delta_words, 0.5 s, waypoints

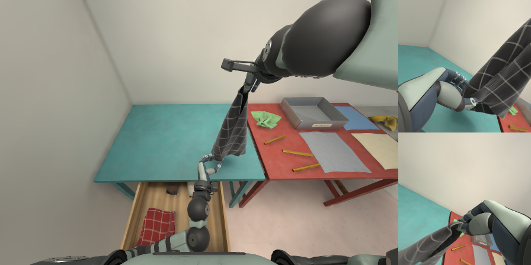R 142 208 370, -8 95 30, 33 -26 91, 0, tips 12 33 105, 16 42 105, 3 37 105, -11 38 102. L 70 498 287, 76 17 63, 64 0 -77, 32, tips 13 -17 105, 17 -62 105, 3 -62 105, -10 -63 102. Base. Head 0 48. Camera 1501, 0 74 67, 100 0 0

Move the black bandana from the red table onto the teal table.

R right 0t502521492i500486494m501496498r500500500 L right 16 away 5 tipnear 1 cw 7 tipleft 1t500500500i500500500m500500500r500500500 B500500500
